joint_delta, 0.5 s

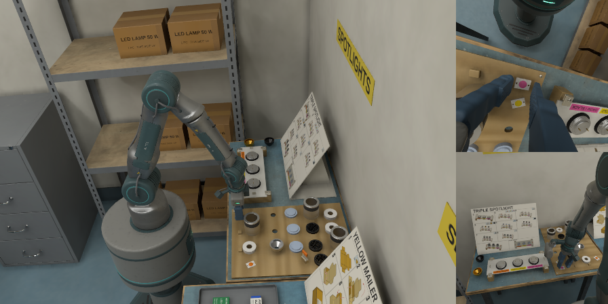R joints 8 16 138 25 30 -26, 381 2 35, 0 21 -98, 6 98 21, 35. Torso joints 101. Base. Camera 389 -1159 1183, -2 80 -60, 99 -5 -10

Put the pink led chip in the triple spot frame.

R501524507526471470500 B500500500
